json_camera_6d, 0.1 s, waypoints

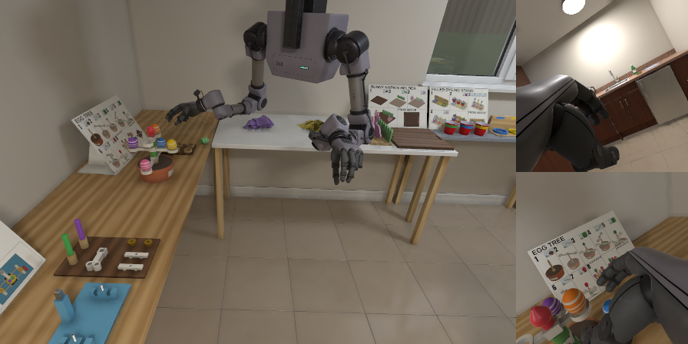R -395 -239 1413, -65 74 -18, -64 -40 66, 61, tips 15 9 125, 24 84 126, 5 85 126, -11 40 66, -27 38 59. L 242 20 889, -11 98 -19, -17 17 97, 41, tips 15 -19 124, 23 -75 126, 5 -74 125, -11 -40 66, -27 -38 59. Base. Camera 733, 4 -87 -48
{"right": {"position": [-0.395, -0.239, 1.413], "rotation": [-0.417, -0.547, -0.726, -0.636, -0.395, 0.663], "gripper": 0.061, "thumb": [0.015, 0.009, 0.125], "index": [0.024, 0.084, 0.126], "middle": [0.005, 0.085, 0.126], "ring": [-0.011, 0.040, 0.066], "little": [-0.027, 0.038, 0.059]}, "left": {"position": [0.242, 0.020, 0.889], "rotation": [-0.980, -0.134, -0.148, -0.170, 0.167, 0.971], "gripper": 0.041, "thumb": [0.015, -0.019, 0.124], "index": [0.023, -0.075, 0.126], "middle": [0.005, -0.074, 0.125], "ring": [-0.011, -0.040, 0.066], "little": [-0.027, -0.038, 0.059]}, "base": [0.000, 0.000, 0.000]}

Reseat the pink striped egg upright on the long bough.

{"right": {"position": [-0.396, -0.240, 1.413], "rotation": [-0.414, -0.545, -0.729, -0.643, -0.392, 0.658], "gripper": 0.062, "thumb": [0.015, 0.008, 0.125], "index": [0.024, 0.084, 0.126], "middle": [0.005, 0.085, 0.126], "ring": [-0.011, 0.040, 0.066], "little": [-0.027, 0.038, 0.058]}, "left": {"position": [0.241, 0.019, 0.890], "rotation": [-0.980, -0.140, -0.139, -0.160, 0.156, 0.975], "gripper": 0.041, "thumb": [0.015, -0.019, 0.124], "index": [0.023, -0.076, 0.126], "middle": [0.005, -0.075, 0.125], "ring": [-0.012, -0.040, 0.066], "little": [-0.027, -0.038, 0.059]}, "base": [0.021, 0.021, -0.034]}
